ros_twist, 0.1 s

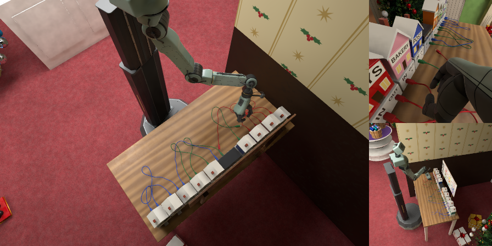R 606 148 66, 47 3 -88, -27 -95 -17, 6, tips 22 39 129, 24 74 131, 7 52 89, -13 48 80. Base. Camera 691 -550 1485, -26 28 -92, 80 60 -4

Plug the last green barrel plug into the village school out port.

twist: {linear: {x: -0.073, y: -0.109, z: -0.016}, angular: {x: -0.20, y: -0.02, z: 1.03}}
gripper: {position: 0.005}
thumb: {thumb_x: 0.000, thumb_y: 0.000, thumb_z: 0.000}
index: {index_x: 0.000, index_y: 0.000, index_z: 0.000}
middle: {middle_x: 0.000, middle_y: 0.000, middle_z: 0.000}
ring: {ring_x: 0.000, ring_y: 0.000, ring_z: 0.000}
cmd_vel: {linear: {x: 0.000, y: 0.000}, angular: {z: 0.00}}
